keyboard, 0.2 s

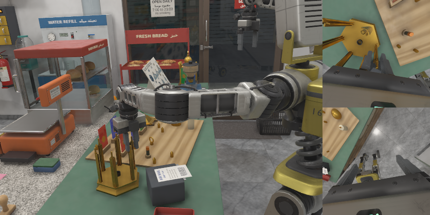R 402 187 1311, 0 100 0, 76 0 65, 110. L -133 476 899, 0 100 0, 84 0 54, 25. Base. Camera 603, -2 34 94, 100 5 0

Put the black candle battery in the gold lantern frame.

L> r35
